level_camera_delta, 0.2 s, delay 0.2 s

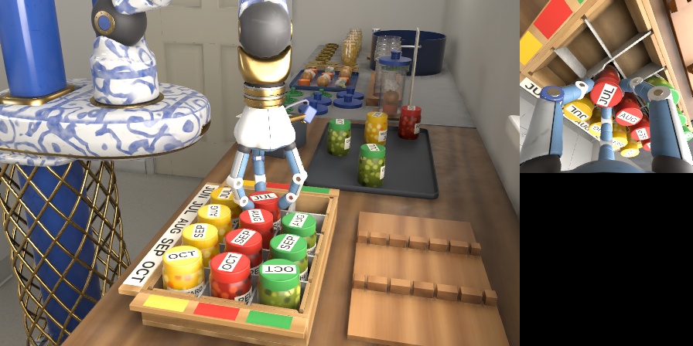R 7 343 716, 0 100 0, 18 0 -98, 43, tips 0 -29 147, 25 15 146, -26 15 146. Base. Camera 427, 0 39 92, 100 0 0

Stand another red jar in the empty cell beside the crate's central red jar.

R500499500500500500506t500497500i503502500m497501500 B500500500
